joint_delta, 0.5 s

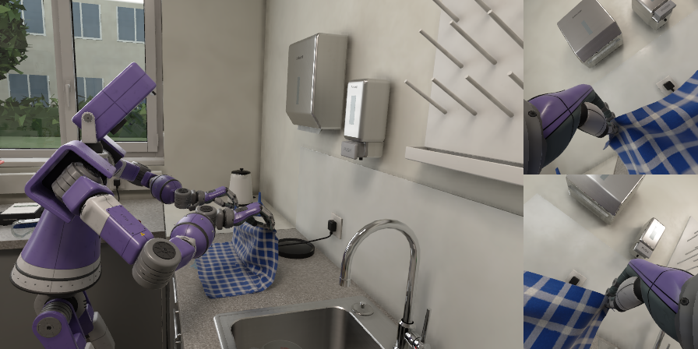R joints 60 41 -65 114 -24 -65 80, 585 -117 1122, 78 0 -62, 62 0 78, 0, tips 13 42 125, 22 49 125, 3 48 126, -12 47 121. L joints 58 65 -73 120 -33 -55 102, 541 233 1093, 79 0 -61, -61 0 -79, 0, tips 15 -41 125, 22 -52 126, 8 -48 126, -13 -47 122. Torso joints 522. Camera 220 -1231 1524, 28 94 -19, 96 -28 4

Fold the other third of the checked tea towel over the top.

R525453509385502570506501t506533484i497482491m502489494r500500500 L512486506483516509487500t504466483i497520490m497511494r500500500
